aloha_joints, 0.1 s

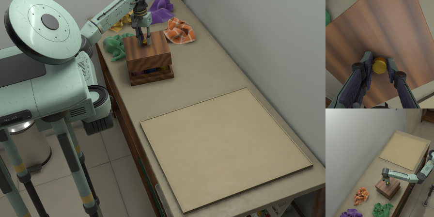R joints -92 105 79 70 -100 -106 -29, 559 496 171, -1 0 -100, 76 -66 0, 26. Torso joints 617. Base. Camera 201 -1272 1290, 16 74 -65, 94 -31 -12
[-1.611, 1.829, 1.371, 1.219, -1.750, -1.847, -0.515, 0.22, 0.617, 0.000, 0.000, 0.000]

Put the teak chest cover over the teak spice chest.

[-1.625, 1.794, 1.377, 1.260, -1.728, -1.824, -0.523, 0.00, 0.618, 0.000, 0.000, 0.000]
